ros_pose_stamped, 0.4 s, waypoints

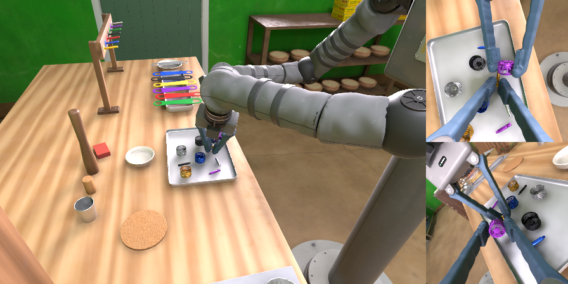R 513 -269 839, 35 86 -36, 75 -49 -44, 28. L 543 -237 827, -6 -38 -93, -85 50 -15, 4. Camera 747 346 1308, -27 -76 -60, -95 32 2
right_pose: {position: {x: 0.5126, y: -0.2686, z: 0.8391}, orientation: {x: -0.776, y: -0.280, z: -0.379, w: 0.420}}
right_gripper: {position: 0.0283}
left_pose: {position: {x: 0.5432, y: -0.2373, z: 0.8270}, orientation: {x: 0.476, y: -0.858, z: 0.153, w: 0.118}}
left_gripper: {position: 0.0040}

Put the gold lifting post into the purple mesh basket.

right_pose: {position: {x: 0.5119, y: -0.2838, z: 0.9049}, orientation: {x: -0.740, y: -0.257, z: -0.397, w: 0.478}}
right_gripper: {position: 0.0236}
left_pose: {position: {x: 0.5554, y: -0.2085, z: 0.8788}, orientation: {x: 0.477, y: -0.857, z: 0.154, w: 0.118}}
left_gripper: {position: 0.0010}
